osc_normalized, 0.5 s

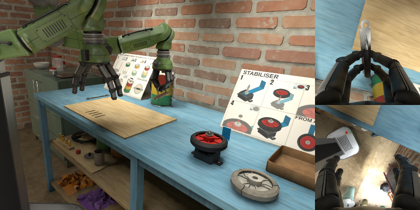R 369 -122 219, 2 4 -100, 93 -38 1, 126, tips 18 -74 147, 18 74 147, -18 74 147, -18 -74 147. L 594 225 157, 0 0 -100, -90 44 0, 0, tips 18 8 146, 18 -8 146, -18 -8 146, -18 8 147. Base. Camera 541 -819 396, 3 95 -29, 100 -2 4

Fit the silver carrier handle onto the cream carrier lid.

[0.000, 0.000, 0.000, 0.000, 0.000, 0.000, -1.00, 0.000, 0.000, 0.000, 0.000, 0.000, 0.000, 0.000, 0.000, 0.000, 0.000, 0.000, 0.000, 0.067, 0.320, 0.301, 0.005, 0.000, 0.536, 1.00, 0.001, 0.008, 0.001, 0.000, 0.000, 0.000, 0.000, -0.009, 0.001, 0.000, 0.000, 0.000, 0.000, 0.000, 0.000]
